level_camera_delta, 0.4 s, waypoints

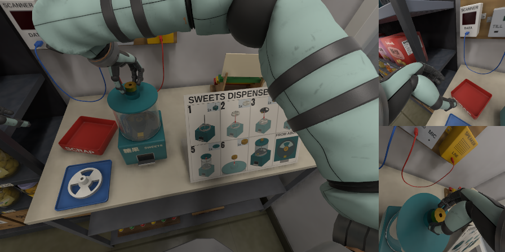R -151 279 386, 0 100 0, 47 0 88, 38, tips 13 14 105, 18 64 105, 3 64 105. L -369 282 255, 25 82 51, 90 0 -44, 46, tips 13 -10 105, 18 -68 105, 3 -69 105. Base. Head -19 42. Camera 569, 3 75 66, 100 -4 0

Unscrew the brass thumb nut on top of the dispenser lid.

R500500499500498500488t500509500i500492500m500492500 L500500500t500499499i500499500m500500500 B500500500 E501500
